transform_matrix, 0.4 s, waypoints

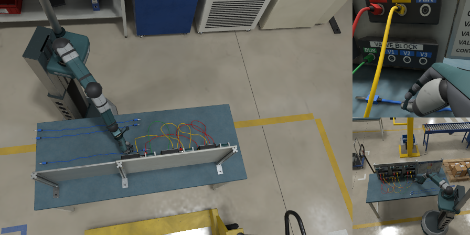R 572 -399 918, 62 10 -78, 15 -99 0, 0, tips 15 38 125, 16 56 126, 6 44 74. Base. Camera 774 -864 2802, 3 38 -92, 98 19 11
matrix: 0.767 0.155 0.623 0.572 0.119 -0.988 0.099 -0.399 0.631 -0.002 -0.776 0.918; gripper: 0.000; thumb: 0.015 0.038 0.125; index: 0.016 0.056 0.126; middle: 0.006 0.044 0.074
base: 0.000 0.000 0.000

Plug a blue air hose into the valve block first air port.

matrix: 0.766 0.165 0.621 0.578 0.128 -0.986 0.104 -0.397 0.630 0.000 -0.777 0.918; thumb: 0.015 0.034 0.125; index: 0.015 0.060 0.126
